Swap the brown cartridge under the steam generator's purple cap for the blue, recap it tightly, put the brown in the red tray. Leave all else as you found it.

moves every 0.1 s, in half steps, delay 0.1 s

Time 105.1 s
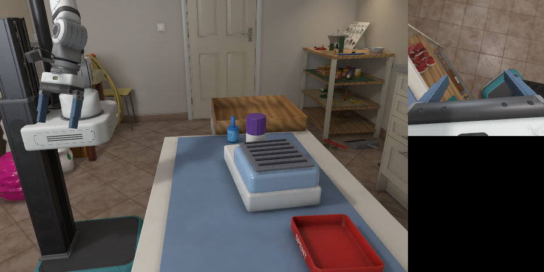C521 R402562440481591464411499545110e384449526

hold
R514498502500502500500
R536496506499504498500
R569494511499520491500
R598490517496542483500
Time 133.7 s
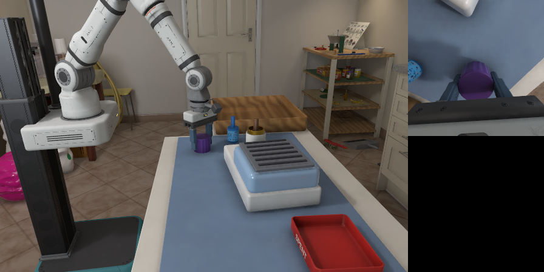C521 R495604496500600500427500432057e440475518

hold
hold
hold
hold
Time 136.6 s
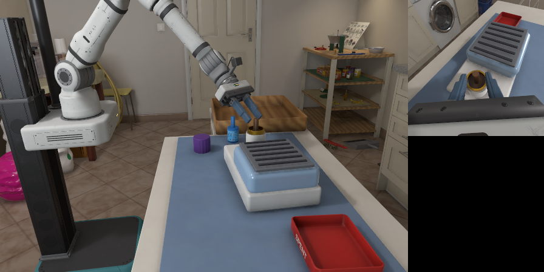C521 R537572468550561439423500437036e441474524

R508508490
hold
R500498500
R500500500498498501464
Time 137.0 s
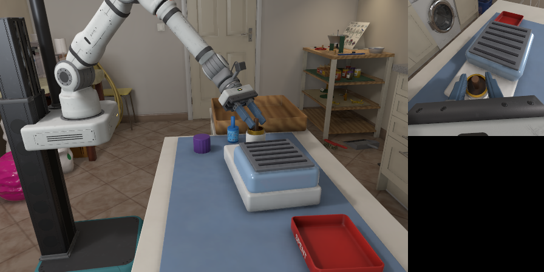C521 R538574465550561439423500437036e443477522

hold
R500500500500500500500
hold
hold
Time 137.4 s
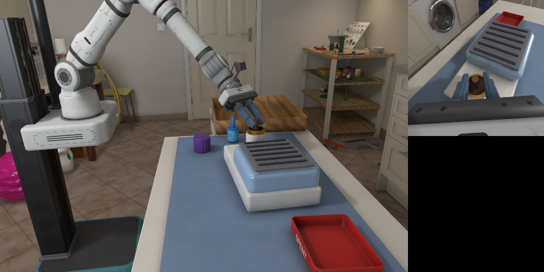C521 R538575465551561439423500436022e443477522

hold
hold
hold
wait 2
R500486500
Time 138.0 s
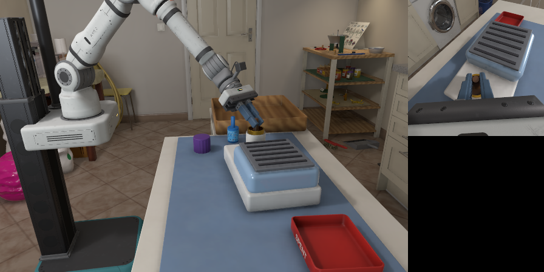C521 R538575465550561439423500436014e443477522

R500468500
R500442500
R500424500
R501412502
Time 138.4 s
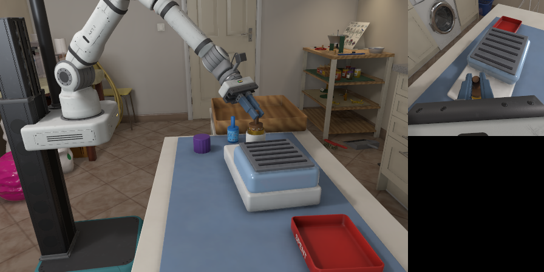C521 R538566465550561439423500436014e441474523

R503414505
R516434516499498498500
R532460531
R552488554500494500500
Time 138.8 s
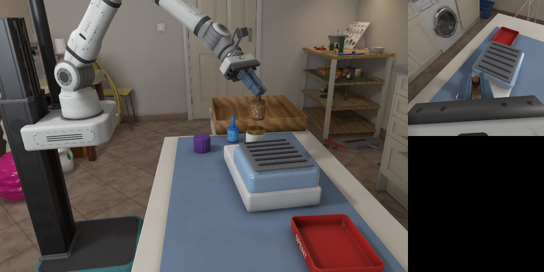C521 R540551468551561439423500436014e434468526

R568510572500490500500
R576530581500486500500
R577546582500486500500
R566566573500486500500
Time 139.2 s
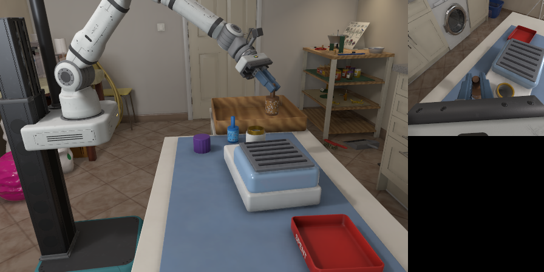C521 R555554483555561443428500430014e441473531

R554582560499486498500
R534598537500486497500
R515606518500490500500
R503592508501494502500
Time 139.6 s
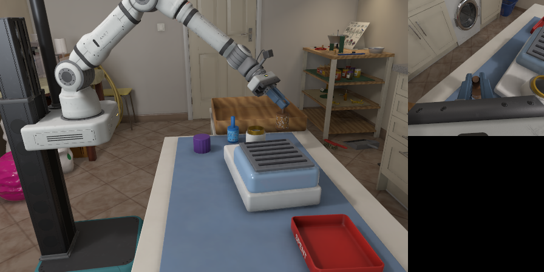C521 R565573494561561448435500424014e452484534

R500570503
R497546500
R497530500
R498514501
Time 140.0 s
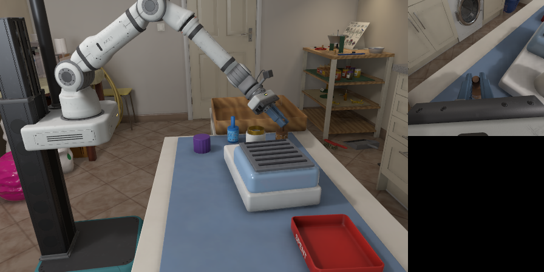C521 R565586495561561450437500423014e458492533

hold
hold
R500504500500500500522
hold
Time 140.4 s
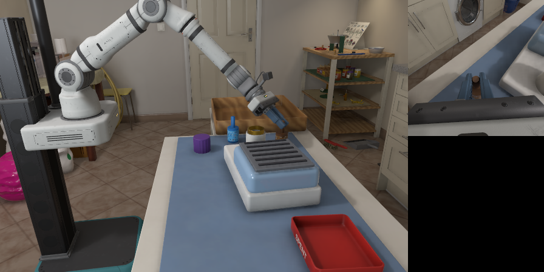C521 R565587495561561449437500423013e459492533

hold
hold
hold
hold
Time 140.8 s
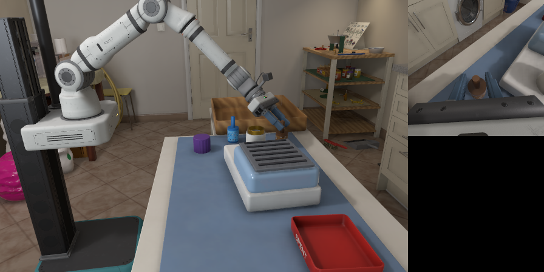C521 R565588495561561449437500423035e459493533

hold
hold
R493478505
R484458511
R468444520
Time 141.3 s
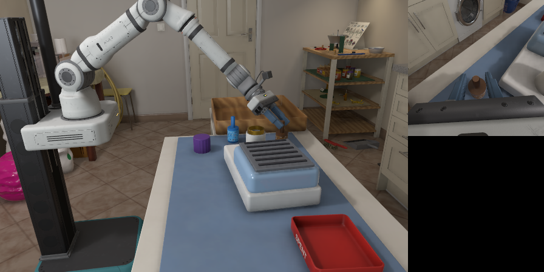C521 R565585495561561449437500423035e458492534

R449448528
R420462539501498502500
R397480548
R383496553502498503500
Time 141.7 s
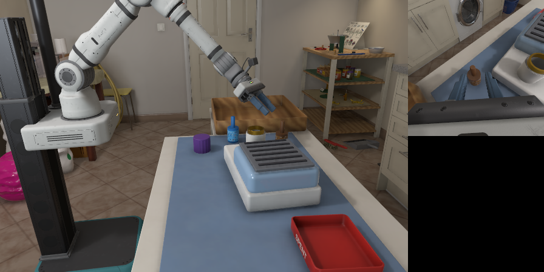C521 R551576502562561450437500422035e449479537

R380508552502498503500
R385512549501498502500
R395510545501498502500
R419508535
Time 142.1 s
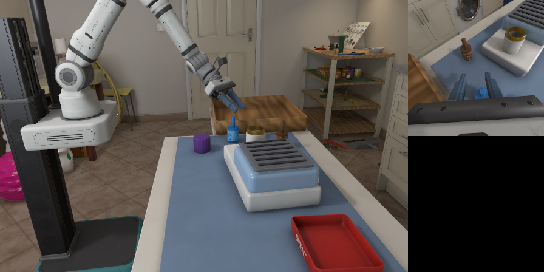C521 R527577513562562452439500421035e436468542

R446506524
R474506511
hold
hold
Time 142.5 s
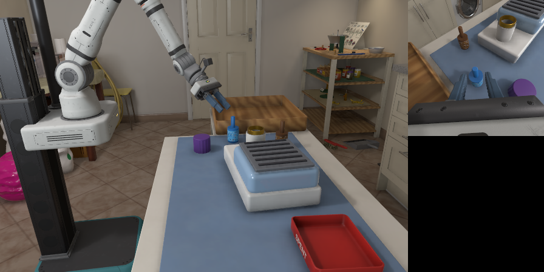C521 R517578518562562453439500421035e431464545

hold
R510512493
R521524485
R532534480
R534536476
